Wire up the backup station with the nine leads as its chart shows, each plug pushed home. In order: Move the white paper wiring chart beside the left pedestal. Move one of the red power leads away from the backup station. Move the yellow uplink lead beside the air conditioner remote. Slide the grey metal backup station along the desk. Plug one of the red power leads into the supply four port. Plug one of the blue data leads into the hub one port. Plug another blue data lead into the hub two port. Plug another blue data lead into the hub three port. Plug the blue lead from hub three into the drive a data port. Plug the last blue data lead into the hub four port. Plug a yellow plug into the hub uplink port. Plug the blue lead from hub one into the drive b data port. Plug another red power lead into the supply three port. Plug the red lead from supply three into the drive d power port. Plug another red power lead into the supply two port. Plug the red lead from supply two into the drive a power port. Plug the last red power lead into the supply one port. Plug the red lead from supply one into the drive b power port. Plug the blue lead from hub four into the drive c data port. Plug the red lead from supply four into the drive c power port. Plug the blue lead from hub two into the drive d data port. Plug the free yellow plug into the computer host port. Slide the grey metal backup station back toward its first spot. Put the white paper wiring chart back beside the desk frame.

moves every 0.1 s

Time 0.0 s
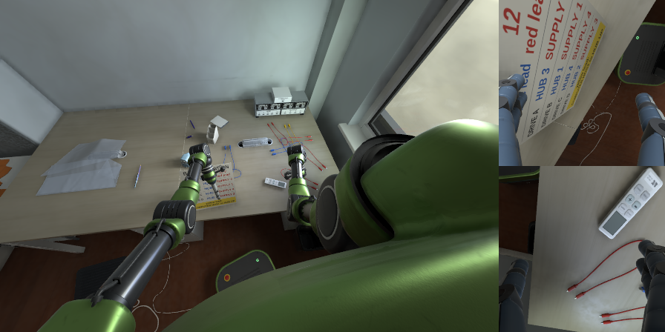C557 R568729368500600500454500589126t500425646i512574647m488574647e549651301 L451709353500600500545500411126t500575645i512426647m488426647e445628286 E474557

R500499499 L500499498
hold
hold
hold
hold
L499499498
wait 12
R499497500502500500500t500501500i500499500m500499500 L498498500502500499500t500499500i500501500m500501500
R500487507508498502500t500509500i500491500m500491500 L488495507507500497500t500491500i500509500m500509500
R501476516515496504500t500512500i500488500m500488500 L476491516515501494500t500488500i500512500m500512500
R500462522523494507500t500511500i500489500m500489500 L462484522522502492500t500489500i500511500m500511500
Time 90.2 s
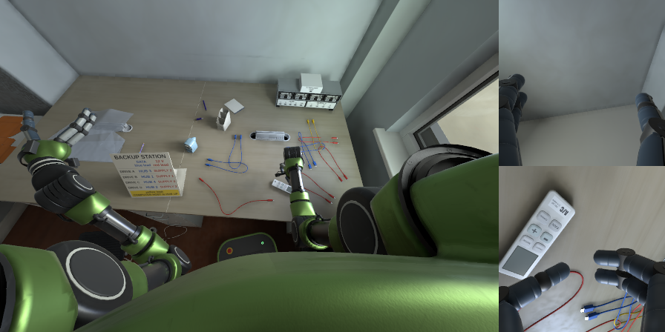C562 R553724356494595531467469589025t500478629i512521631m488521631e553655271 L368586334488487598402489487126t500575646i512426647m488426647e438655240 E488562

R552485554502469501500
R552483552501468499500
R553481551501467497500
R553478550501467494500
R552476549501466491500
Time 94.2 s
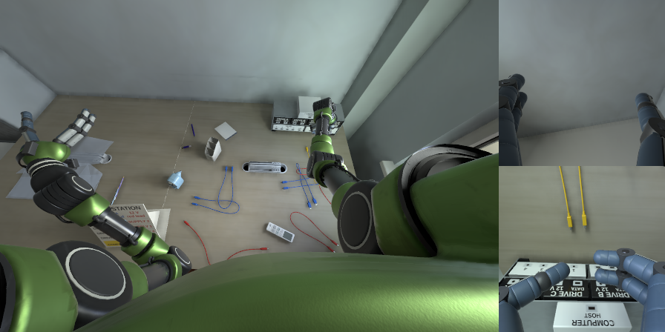C562 R602696412499599514400500492025t500478629i512521631m488521631e566631318 L368586333488487598402489487126t500575646i512426647m488426647e438655237 E488562

hold
R499498499
hold
hold
hold
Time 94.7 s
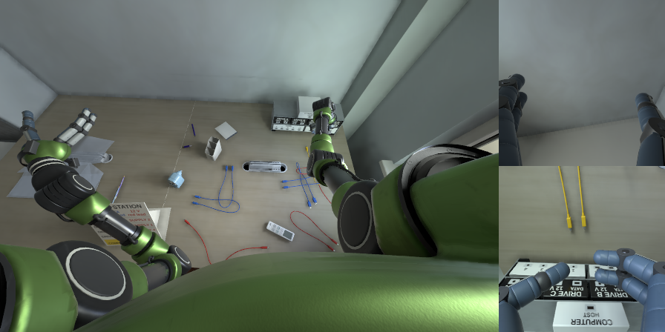C562 R602696413499599514400500492025t500478629i512521631m488521631e567630321 L368586334488486598402489487126t500575646i512426647m488426647e438655240 E488562

hold
hold
hold
R500502499e500502502 L500503498e499503501
R500509500e500508502 L500510500e499510501
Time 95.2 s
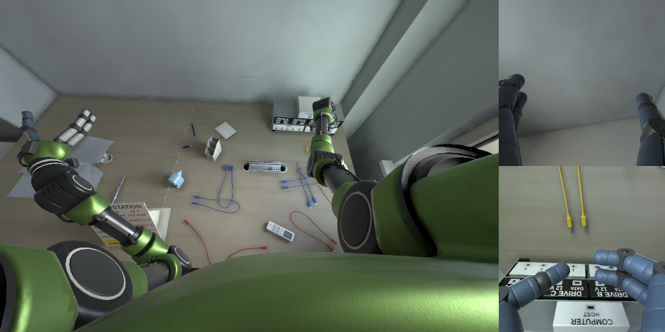C562 R602696413499599514400500492025t500478629i512521631m488521631e567631320 L368586334488486598402489487126t500575646i512426647m488426647e438655240 E488562

R500517500e500516502 L500518500e499518501
R499524499e500522502 L499524500e500523500
R499530499e500523502 L499530499e503525498
R499528498e500523502 L500528498e502525498
R500525499e500523502 L500526498e501525499
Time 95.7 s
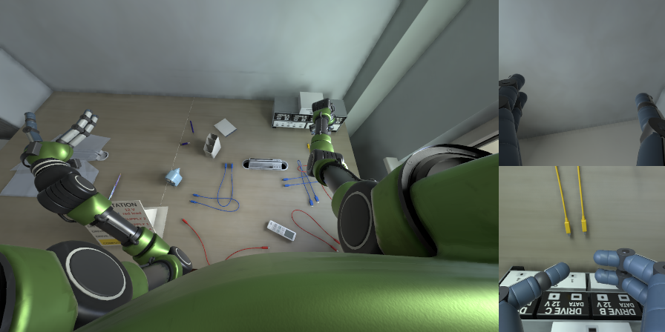C562 R602698413499599514400500492025t500478629i512521631m488521631e567630320 L368588334488487598402489487126t500575646i512426647m488426647e439655238 E488562

R500524499e500523502 L500525498e500525500
R500525499e500523502 L500526498e500525500
R500524499e500524501 L499525499e499525501
R500523499e500524501 L499523499e498525502
R500523498e500524501 L499523499e498525502
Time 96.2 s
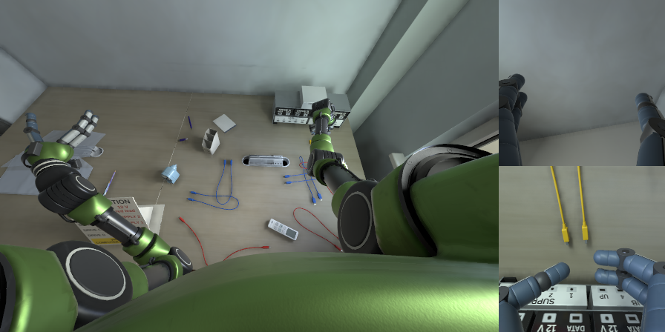C562 R602698413499599514400500492025t500478629i512521631m488521631e567630321 L368588334488486598402489487126t500575646i512426647m488426647e439655238 E488562

R500523498e500524501 L500523498e499525501
R500523499e500524501 L500524498e500525501
R500522499e500524501 L500523498e499525501
R500518499e500524501 L500519499e496524504
R499512499e500518501 L500512499e495518504
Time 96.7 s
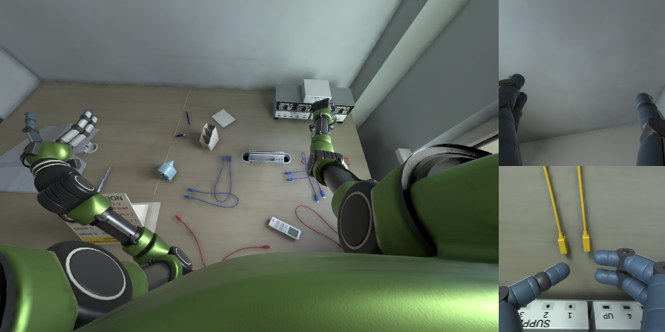C562 R602697413499599514400500492025t500478629i512521631m488521631e567631320 L368587334488486598402489487126t500575646i512426647m488426647e439656239 E488562

hold
hold
hold
hold
hold
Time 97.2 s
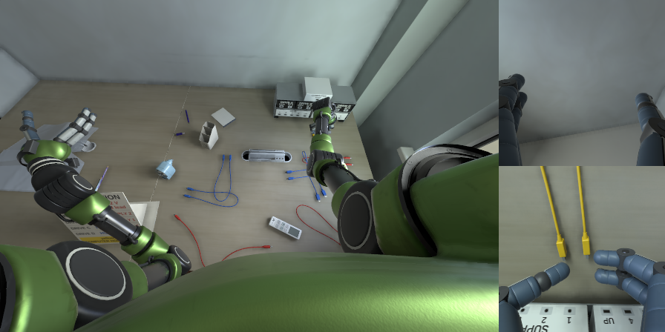C562 R602696413499599514400500492025t500478629i512521631m488521631e567630320 L368586334488486598402489487126t500575646i512426647m488426647e438655240 E488562

R500499499
R499499501
R495499504
R493499506500499500500
hold
hold
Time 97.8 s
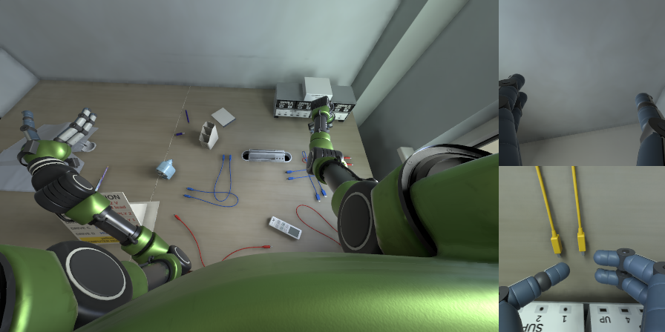C562 R600696415499599514400500492025t500478629i512521631m488521631e566629322 L368586334488487598402489487126t500575646i512426647m488426647e438655240 E488562

hold
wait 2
R500510498
R500521498
R500528498
R500527498
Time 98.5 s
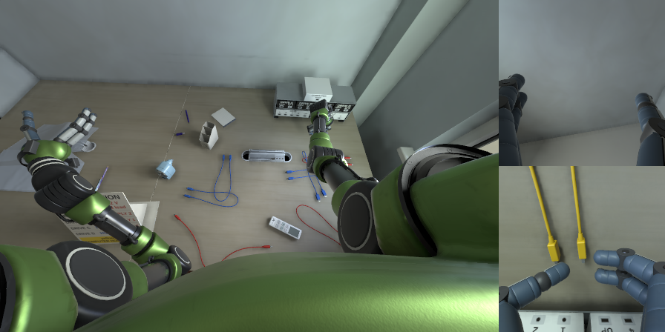C562 R600702415498599513400500491025t500478629i512521631m488521631e566628323 L368586334488487598402489487126t500575646i512426647m488426647e438655240 E488562

R500523498
R500518498
R500512498
R499509497
R499505498
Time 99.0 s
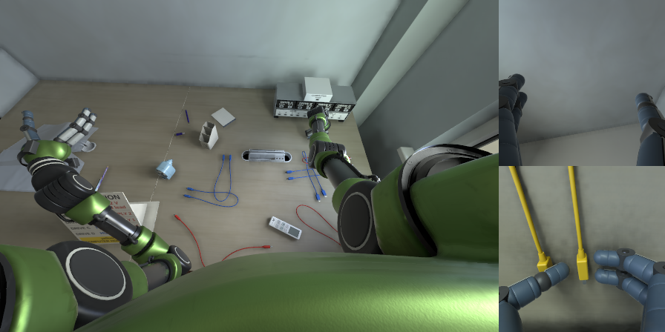C562 R600710415499599514400500491025t500479629i512521631m488521631e567624326 L368586334488487598402489487126t500575646i512426647m488426647e438655239 E488562

hold
hold
hold
hold
Rt500505500i500495500m500495500
hold
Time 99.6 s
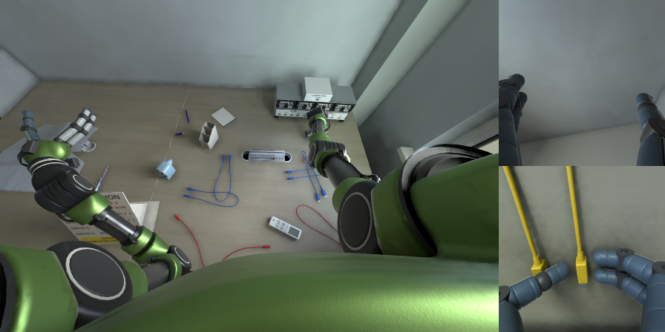C562 R600711415499599514400500491021t500481629i512519631m488519631e567624327 L368586334488487598402489487126t500575646i512426647m488426647e438655239 E488562

Ri500495500m500495500
Rt500505500i500495500m500495500
Rt500505500i500495500m500495500
Rt500505500i500495500m500495500
Rt500505500i500495500m500495500
Rt500501499i500499499m500499499
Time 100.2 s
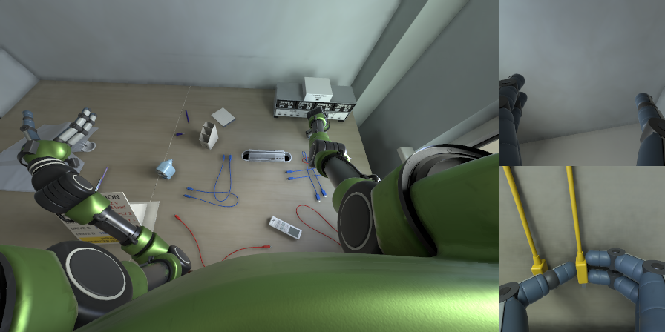C562 R600711415499599514400500491008t500487630i512512631m488512631e567624327 L368586334488487598402489487126t500575646i512426647m488426647e438655239 E488562

R500499499t500503498i500498498m500498498
Rt500505496i500496497m500496497
Rt500506496
Ri500495498m500495498
hold
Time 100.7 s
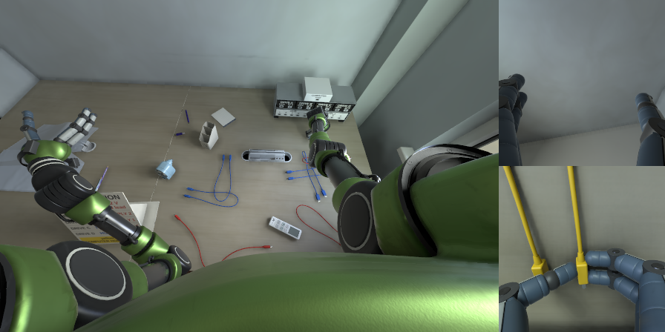C562 R600711415499599514400500491007t500488628i512512630m488512630e567624327 L368586334488487598402489487126t500575646i512426647m488426647e438655239 E488562

Rt500505498
hold
hold
R500494499t500508495i500493496m500493496
R500487499499500500500t500509494i500492495
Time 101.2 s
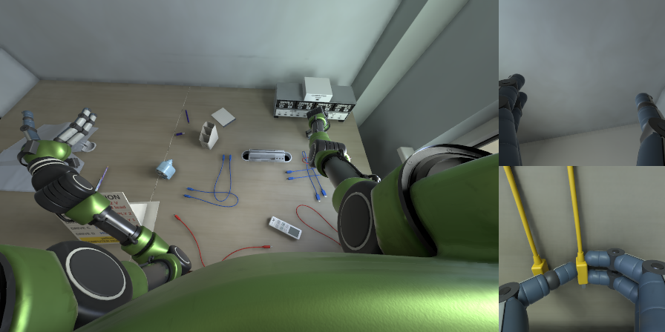C562 R600711415499599514400500491006t500488629i512512631m488512631e567624326 L368586334488487598402489487126t500575646i512426647m488426647e438655239 E488562

R500477499501500499500t500510494i500491495m500492495
R500468499503500498500t500509495m500492496
R499461497506499497500
R499455496508499496500
R499454494509499494500
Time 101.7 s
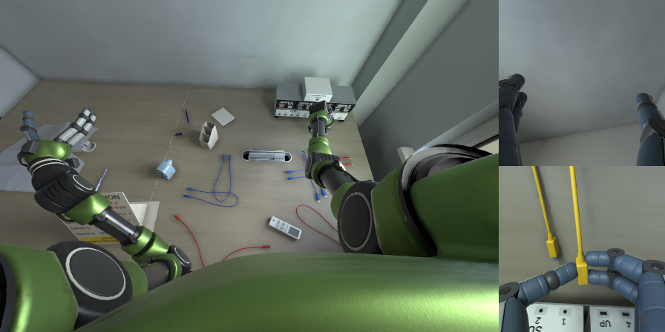C562 R600697414502598519400504491005t500489628i512511630m488511630e565633318 L368586334488486598402489487126t500575646i512426647m488426647e438655239 E488562

R499454493510499492500
R499455492510499492500
R499456493509500492500
R499456493508500492500
R499456492508500492500
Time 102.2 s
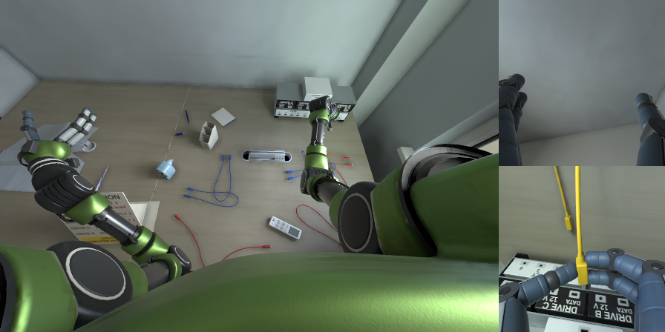C562 R600676412513593534402517491005t500489628i512511630m488511630e561641308 L368586334488486598402489487126t500575646i512426647m488426647e438655240 E488562

R499457490508501492500
R500456489507501492500
R499457488507502493500
R499457488507502494500
R500457488507502494500
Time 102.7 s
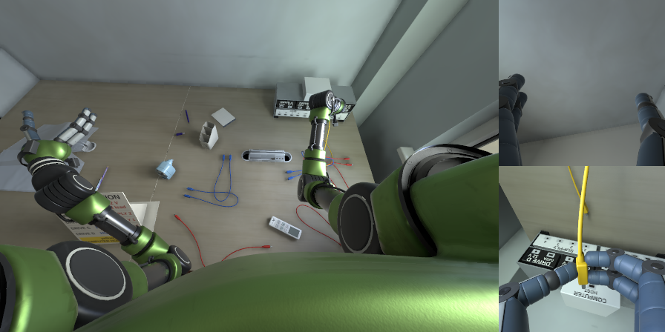C562 R600659408523587543404528495005t500489628i512511630m488511630e559644302 L368586334488486598402489487126t500575646i512426647m488426647e438655240 E488562

R500457487506502494500
R500457487506503494500
R500458486506503494500
R500459485506503495500
R500459484506503495500
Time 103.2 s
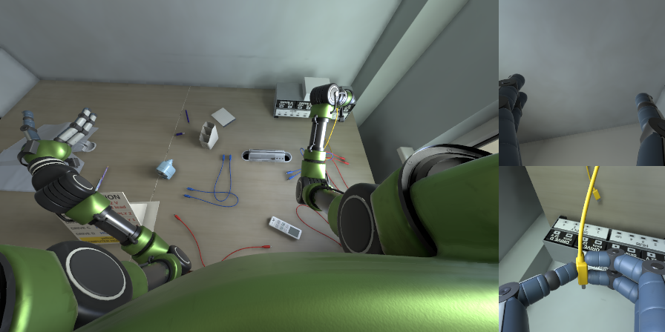C562 R601637402533579551407537503005t500489628i512511630m488511630e557645301 L368586334488486598402489487126t500575646i512426647m488426647e438655240 E488562

R500459484506504496500
R500459484507504496500
R500459484507504496500
R500459483507504496500
R501459482507505496500
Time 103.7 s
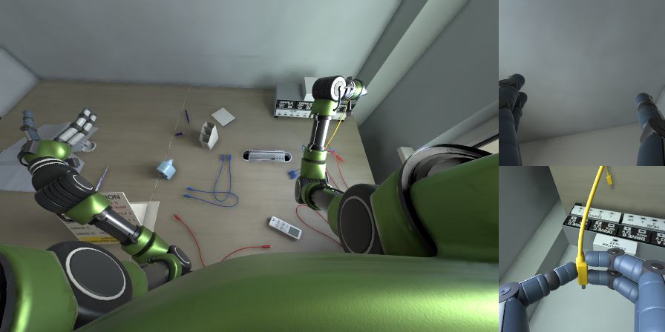C562 R601621396540572557410542512005t500489628i512511630m488511630e556645302 L368586334488486598402489487126t500575646i512426647m488426647e438655240 E488562

R501459482507505497500
R501459481507505497500
R501458481508505498500
R501459481508505498500
R501459482508505498500
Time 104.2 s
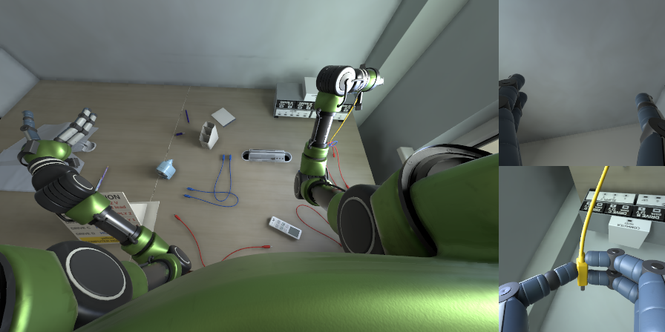C562 R601602388548563561413543523005t500489628i512511630m488511630e556642306 L368586334488486598402489487126t500575646i512426647m488426647e438655240 E488562

R500459482508505498500
R500458482509505499500
R500458482509505500500
R501458482509505500500
R501458482509505500500
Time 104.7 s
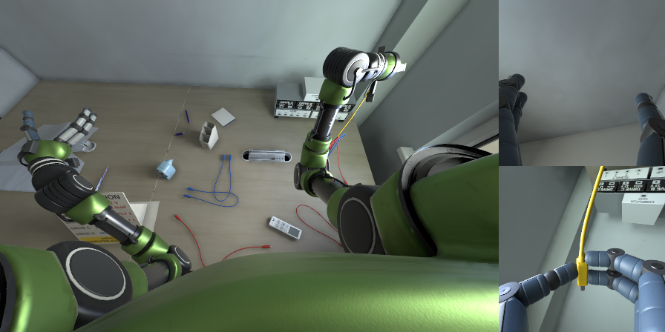C562 R602581380554553566416540537005t500489628i512512630m488511630e555637314 L368586334488486598402489487126t500575646i512426647m488426647e438655240 E488562

R501457483509505500500
R500457483510506501500
R500457484510506501500t500508496i500491495
R500458484509505502500
R501460485509505502500
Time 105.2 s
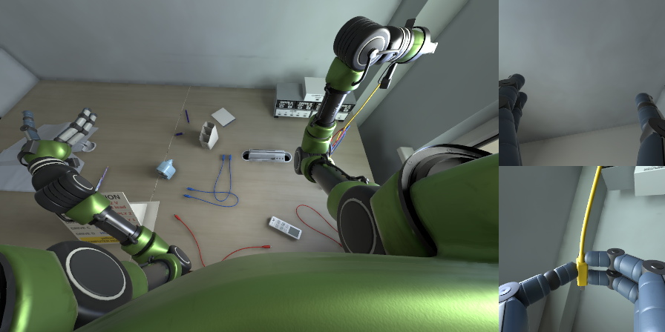C562 R602564373559544568419533548005t500489628i512511630m488511630e555628325 L368586334488486598402489487126t500575646i512426647m488426647e438655240 E488562

R501463485509504502500
R501467485508504502500
R500471486507503502500
R500476488506503501500
R500485489504502501500
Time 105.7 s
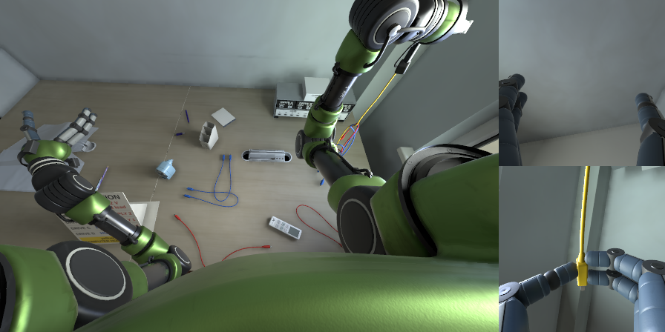C562 R602548367562537570421523557005t500489628i512511630m488511630e554617334 L368586334488486598402489487126t500575646i512426647m488426647e438655240 E488562

R501493491503501500500
R501499492
R501500493502500500500t500506497i500492495m500494497
R501500493t500505499i500493496m500495498
R501500493502500500500
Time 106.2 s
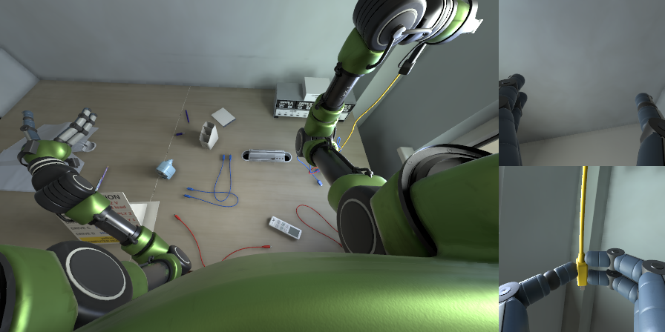C562 R603546364562535570422521559006t500488629i512511630m488511630e554616334 L368586334488487598402489487126t500575646i512426647m488426647e438655240 E488562

Rt500505498
Rt500506497m500495497
hold
hold
hold
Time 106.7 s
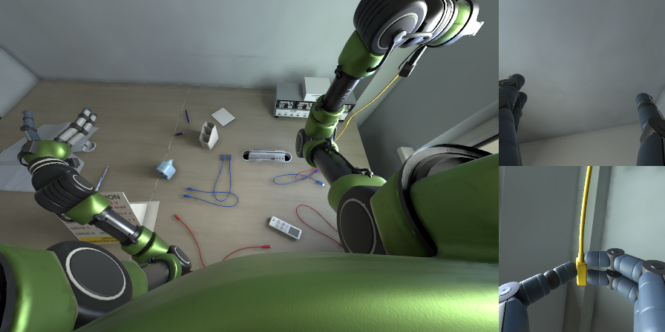C562 R603546363562534571422520559006t500488629i512511630m488511630e555617334 L368586334488487598402489487126t500575646i512426647m488426647e438655240 E488562

hold
hold
R501499498
hold
hold
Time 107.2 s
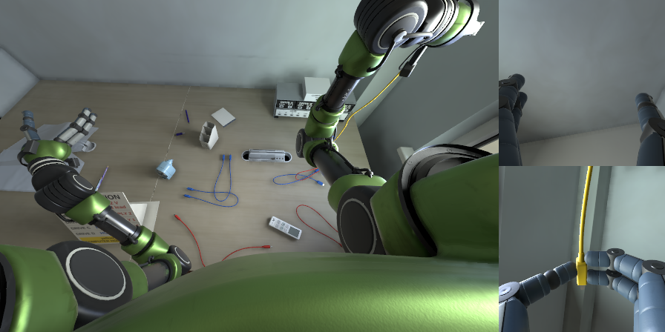C562 R603546363562534571422520559006t500488629i512511630m488511630e555617334 L368586334488487598402489487126t500575646i512426647m488426647e438655240 E488562

hold
hold
hold
hold
R503499504500496500500
